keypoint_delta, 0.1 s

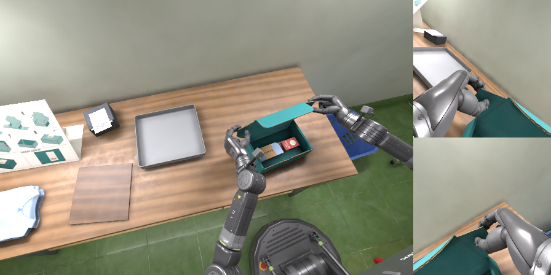R 406 728 493, -88 38 29, 31 0 95, 15, tips 15 31 124, 24 61 126, 7 62 126, -10 40 66, -21 39 59. L 120 728 377, 43 38 82, 88 0 -47, 17, tips 15 -32 124, 23 -64 125, 6 -64 124, -10 -40 66, -21 -39 59. Base. Camera 910, -2 90 43, 100 3 0

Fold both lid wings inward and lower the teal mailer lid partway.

R500500500502500507498500493t500504500i500495500m500495500r500499500l500500500 L500500500495500502504500497t500499501i500504500m500504501r499500500l500500501 B500500500
